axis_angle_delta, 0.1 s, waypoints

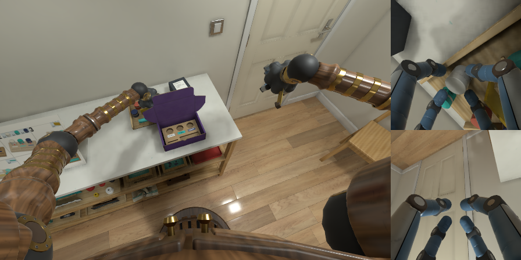R 678 -402 358, 62 -17 -77, 71 54 45, 30, tips 0 -25 179, 24 0 179, 0 24 179, -24 0 179. L 866 211 43, 47 -4 -88, -84 -31 -44, 54, tips 0 37 179, 37 0 178, 0 -36 179, -37 0 178. Base. Camera 106 -7 919, 52 -4 -86, -8 -100 0

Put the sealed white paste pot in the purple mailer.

right position: 0.0 0.0 0.0; gripper: 3.0; thumb: 0.0 0.0 0.0; index: 0.1 0.0 0.1; middle: 0.0 0.1 0.1; ring: -0.1 0.0 0.1
left position: 0.0 0.0 0.1; gripper: 5.3; thumb: 0.0 -0.1 0.0; index: -0.1 0.0 0.0; middle: 0.0 0.1 0.0; ring: 0.1 0.0 0.0
base: 0.0 0.0 0.0
